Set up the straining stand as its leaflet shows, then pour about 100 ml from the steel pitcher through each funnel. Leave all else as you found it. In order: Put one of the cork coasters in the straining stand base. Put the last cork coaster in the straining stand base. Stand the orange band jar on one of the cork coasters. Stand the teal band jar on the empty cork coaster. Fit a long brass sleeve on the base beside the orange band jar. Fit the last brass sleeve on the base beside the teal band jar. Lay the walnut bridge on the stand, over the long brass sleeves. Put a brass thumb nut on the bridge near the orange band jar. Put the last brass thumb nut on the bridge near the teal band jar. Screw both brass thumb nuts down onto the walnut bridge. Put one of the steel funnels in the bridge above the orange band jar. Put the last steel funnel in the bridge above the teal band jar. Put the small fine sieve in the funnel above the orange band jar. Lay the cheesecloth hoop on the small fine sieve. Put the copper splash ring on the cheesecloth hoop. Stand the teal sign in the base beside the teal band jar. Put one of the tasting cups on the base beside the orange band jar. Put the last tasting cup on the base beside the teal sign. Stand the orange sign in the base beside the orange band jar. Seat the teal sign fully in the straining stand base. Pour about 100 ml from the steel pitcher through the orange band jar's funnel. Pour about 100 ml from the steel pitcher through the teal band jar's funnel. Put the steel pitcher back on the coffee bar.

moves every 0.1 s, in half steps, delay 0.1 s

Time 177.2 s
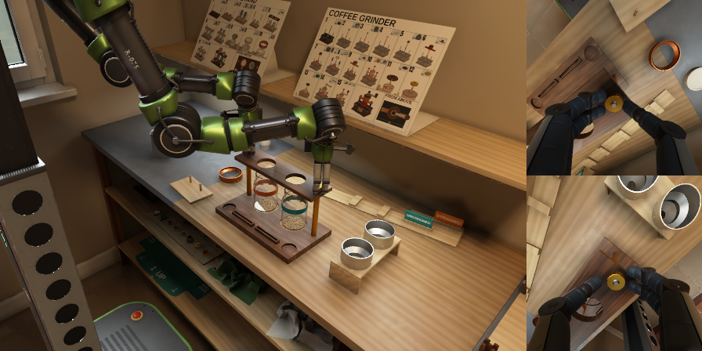C531 R535647485500600500512500401034t500475645i512526647m488526647e450593458 L485647537501600500482500598022t500520645i512481646m488481646e403575528

R496496500500404500500 L493498500500386500500t500499499
R494494502501434502500 L490496499501422502500t500498499
L490494499501460502500
R494496499500490500500 Lt500497499
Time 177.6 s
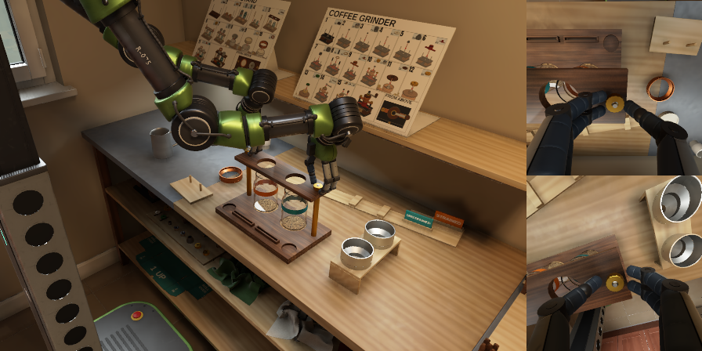C531 R534647485500600500553500415034t500474645i512525647m488525647e457590459 L484647537500600501435499576023t500521644i512481646m488481646e413564529

Lt500497499
R497498499 Lt500497499
Rt500504500i500494499m500495500 Lt500502501i500504500m500504500
R497500502t500510500m500489500 Lt500503501
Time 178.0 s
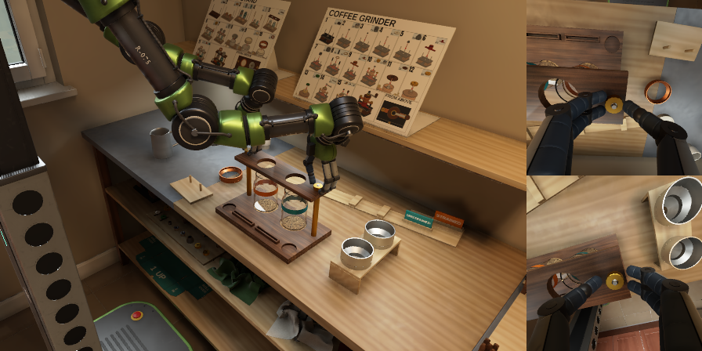C531 R534647485500600500554500416033t500475645i512524647m488524647e457590459 L484647537500600501434499575022t500520644i512482646m488482646e414563529

R494498502i500494500m500493500 L496498500
Rt500505500i500495500m500495500 Lt500493499i500504499m500503499
Rt500499500i500495500m500500499 Lt500485495i500510496m500509497
Rt500505498i500497499m500495498 L494498502t500487496i500508497m500507497
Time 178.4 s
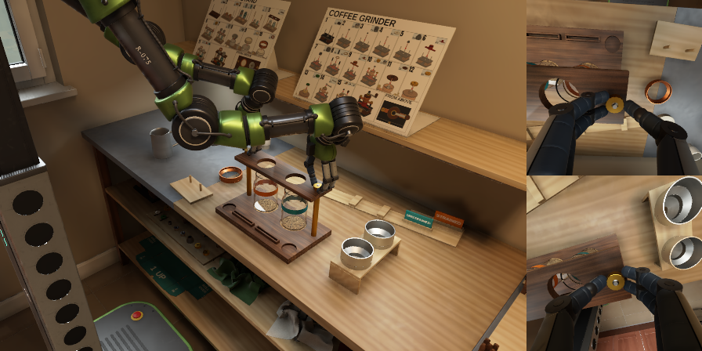C531 R534647485500600500554500416020t500481646i512517647m488520647e457590459 L484647537500600501434499575017t500519645i512485646m488485646e413564529

R496498500500506500500t500514495i500492497m500488496 L496498500500506500500t500487495i500510496m500509496
R497498499500526500500t500522490i500486494m500482493 L496496500500532500500t500487495i500511496m500510496
R497498499500550500500t500522489i500485493m500480492 L496496500499560498500t500485494i500513495m500511496
R497496499500566500500t500521490i500485494 L496496500499580498500
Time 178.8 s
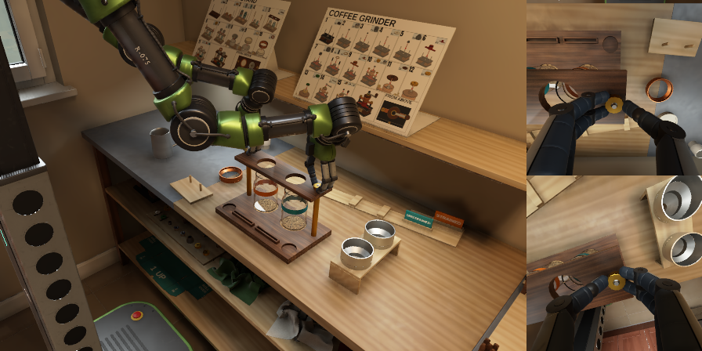C531 R534647485500600500543500410015t500484644i512515645m488518646e455591459 L484647537500600500447500585016t500519644i512485646m488486645e410568528

R497496499502568499500 L497496502500582500500t500482493i500515494m500512496
R497496499502554499500i500486495 L496496500502566499500t500480492i500518493m500513495
R496496498502540499500m500480492 L494498499502548499500i500520492
R496496498500530500500 L493498500502534499500t500481491i500521491
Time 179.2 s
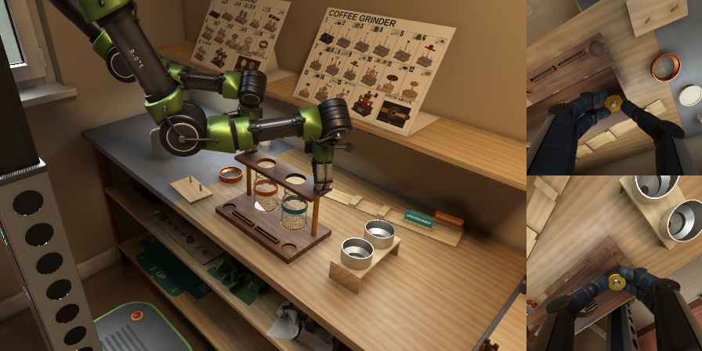C531 R534647485500600500510500401015t500485644i512515645m488518646e449593457 L485647537500600500485500599014t500517644i512483647m488489645e401576528

R496496500500490500500 L496498500500488500500
hold
hold
hold
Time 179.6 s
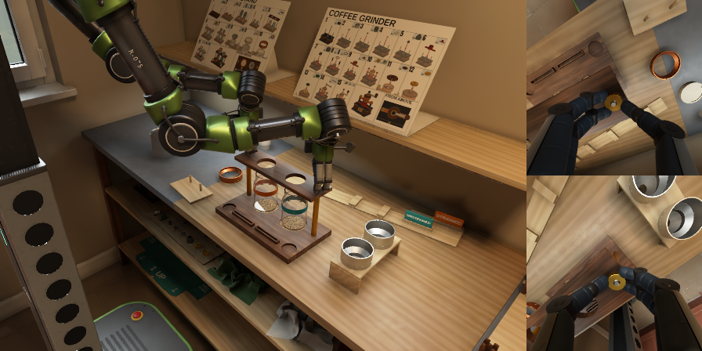C531 R534647485500600500514500401015t500485644i512515646m488518646e450593458 L485647537500600500480500598014t500517644i512483647m488489645e403575528

hold
Rt500510496i500493497m500489497
R494496499t500499500i500499500m500499500
Rt500499500i500501500m500501500
R494498499499492498500t500498500i500502500m500503500 Lt500481492i500522490m500510496
R494498499499452498500i500502500
R493498500499414498500
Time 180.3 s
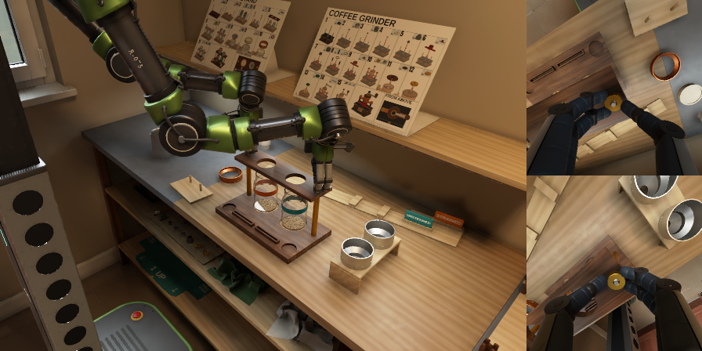C531 R534647485500600500517500402021t500482645i512517646m488521647e451593458 L485647538500600500480500598014t500517644i512483647m488489645e403575528

R496496500500420500500m500499500
R496496500501454502500
hold
R496496500
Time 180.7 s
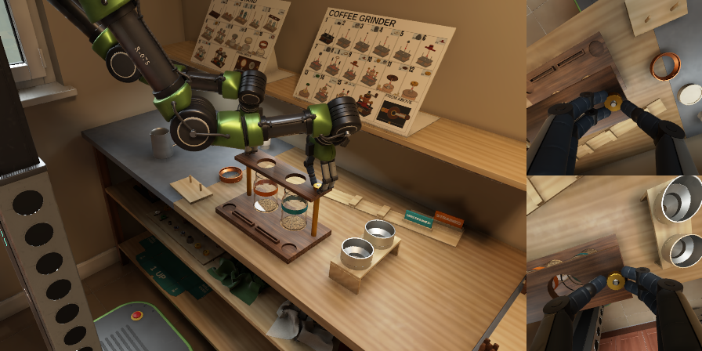C531 R534647485500600500554500416022t500481645i512518646m488521647e457590459 L485647538500600500480500598014t500517644i512483647m488489645e403575528

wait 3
Rt500503501i500501500m500495500
hold
Rt500499500m500499499
Rt500504498i500496499m500496498
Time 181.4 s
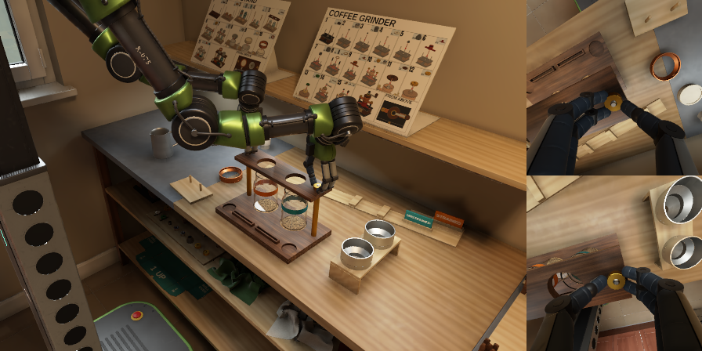C531 R534647485500600500554500416021t500482645i512519646m488519647e457590459 L485647537500600500480500598014t500517644i512483647m488489645e403575528

Rt500509496i500492498m500492497
Rt500512495i500489497m500489496
R498498501500526500500t500509496i500493498m500491497 Lt500482492i500523489
R498498501499572498500t500507498i500495499m500492498
R500496500499614498500
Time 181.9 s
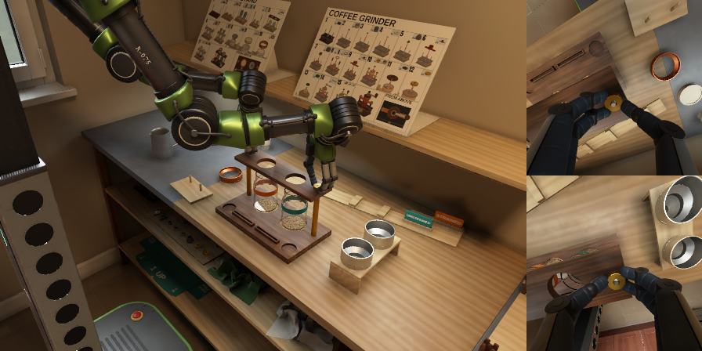C531 R534647485500600500548500412017t500484644i512517646m488518646e455591459 L485647537500600500480500598014t500517644i512483646m488489645e403575528

R497496499500636500500
R499498498502644499500t500508497
R497498499502646499500
R496498498501644497500t500509496i500494498m500492497
